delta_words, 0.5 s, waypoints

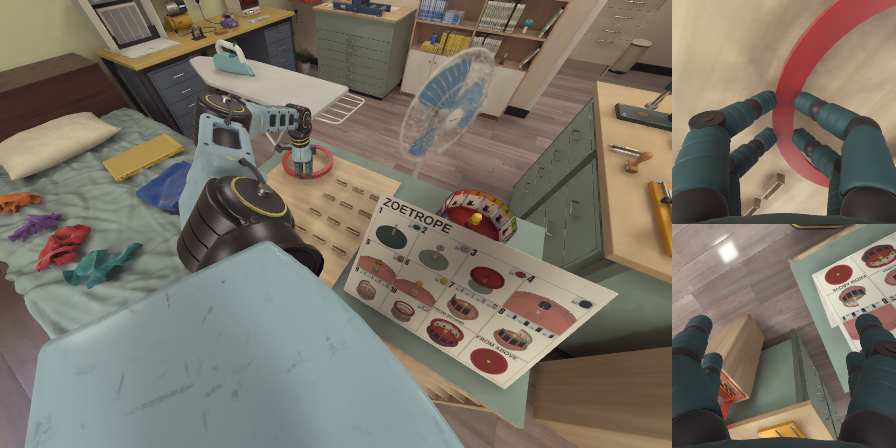R 424 269 -68, 0 100 0, -52 0 85, 112, tips 19 -66 131, 19 66 131, -19 66 131, -19 -66 131. L -117 577 652, 0 100 0, 1 0 100, 11, tips 18 15 130, 19 -12 131, -19 -13 131, -19 14 131. Base. Head 59 54. Camera 624, 0 81 59, 100 0 0

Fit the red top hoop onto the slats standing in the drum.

R right 0i500500500 L up 32 near 1 close 11t500474486i500538473m500538473r500463475 B500500500 E499500
